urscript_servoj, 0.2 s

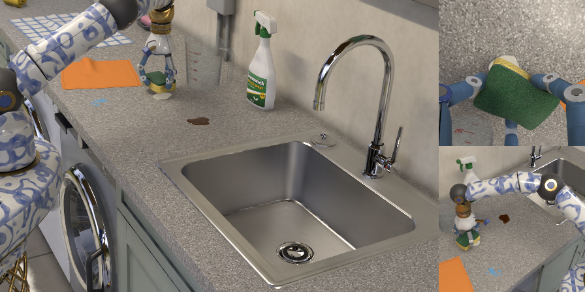R joints -138 -60 -124 63 -47 78 -48, 625 -170 953, -1 0 -100, 57 82 -1, 60, tips 0 -41 147, 32 17 147, -32 18 147. Torso joints 541. Camera -1148 -833 1697, 86 23 -45, 28 -96 5
servoj([-2.4056, -1.0559, -2.1677, 1.0990, -0.8265, 1.3698, -0.8443])
rq_move(148)
set_thumb([0.000, -0.041, 0.147])
set_index([0.032, 0.017, 0.147])
set_middle([-0.032, 0.018, 0.147])
set_torso([0.541])

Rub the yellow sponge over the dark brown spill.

servoj([-2.4368, -1.1004, -2.1816, 1.0594, -0.8520, 1.3470, -0.8438])
rq_move(175)
set_thumb([0.000, -0.038, 0.146])
set_index([0.027, 0.015, 0.146])
set_middle([-0.027, 0.015, 0.146])
